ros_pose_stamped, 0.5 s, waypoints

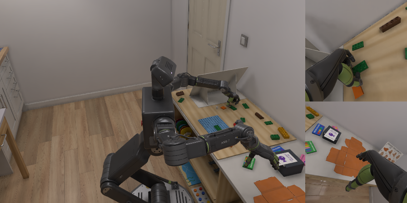R 446 -386 268, 0 0 -100, 100 0 0, 96, tips 15 -12 123, 21 106 124, 4 106 125, -13 107 122, -28 104 102. L 600 452 28, -1 0 -100, -90 -43 1, 24, tips 16 -20 107, 17 -74 107, 6 -44 75, -10 -40 66, -22 -39 60. Base. Camera -6 -1194 1118, 0 85 -52, 100 -3 -5
right_pose: {position: {x: 0.4465, y: -0.3857, z: 0.2683}, orientation: {x: -0.707, y: -0.707, z: 0.000, w: 0.001}}
right_gripper: {position: 0.0960}
right_thumb: {thumb_x: 0.0150, thumb_y: -0.0120, thumb_z: 0.1231}
right_index: {index_x: 0.0211, index_y: 0.1056, index_z: 0.1242}
right_middle: {middle_x: 0.0040, middle_y: 0.1063, middle_z: 0.1253}
right_ring: {ring_x: -0.0125, ring_y: 0.1067, ring_z: 0.1216}
right_little: {little_x: -0.0281, little_y: 0.1043, little_z: 0.1022}
left_pose: {position: {x: 0.6000, y: 0.4522, z: 0.0275}, orientation: {x: 0.845, y: -0.535, z: -0.004, w: 0.002}}
left_gripper: {position: 0.0241}
left_thumb: {thumb_x: 0.0162, thumb_y: -0.0196, thumb_z: 0.1067}
left_index: {index_x: 0.0167, index_y: -0.0737, index_z: 0.1074}
left_middle: {middle_x: 0.0063, middle_y: -0.0436, middle_z: 0.0745}
left_ring: {ring_x: -0.0099, ring_y: -0.0402, ring_z: 0.0661}
left_little: {little_x: -0.0217, little_y: -0.0389, little_z: 0.0599}
base: {forward: 0.0000, left: 0.0000, turn_left: 0.000}

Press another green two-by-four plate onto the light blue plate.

right_pose: {position: {x: 0.4466, y: -0.3858, z: 0.2682}, orientation: {x: -0.707, y: -0.707, z: 0.000, w: 0.001}}
left_pose: {position: {x: 0.6023, y: 0.4478, z: 0.0056}, orientation: {x: 0.845, y: -0.535, z: -0.004, w: 0.001}}
left_gripper: {position: 0.0242}
left_thumb: {thumb_x: 0.0162, thumb_y: -0.0194, thumb_z: 0.1068}
left_index: {index_x: 0.0167, index_y: -0.0733, index_z: 0.1073}
left_middle: {middle_x: 0.0063, middle_y: -0.0436, middle_z: 0.0746}
left_ring: {ring_x: -0.0099, ring_y: -0.0402, ring_z: 0.0662}
left_little: {little_x: -0.0215, little_y: -0.0389, little_z: 0.0600}
